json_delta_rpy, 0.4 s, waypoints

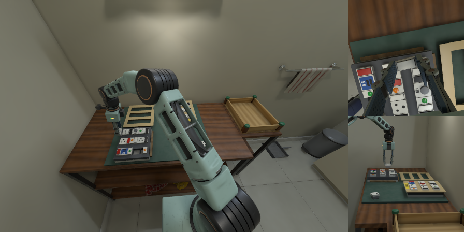R 496 447 128, 0 17 -99, 100 9 1, 44. Base. Camera 1 129 709, 71 -5 -70, -8 -100 0

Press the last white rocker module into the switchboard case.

{"arm": {"position": {"x": -101.4, "y": -124.4, "z": -0.9}, "rotation": {"roll": -0.4, "pitch": 0.6, "yaw": -4.4}, "grip": 0.24}, "base": {"forward": 0.1, "left": 0.0, "turn_left": 0.0}}
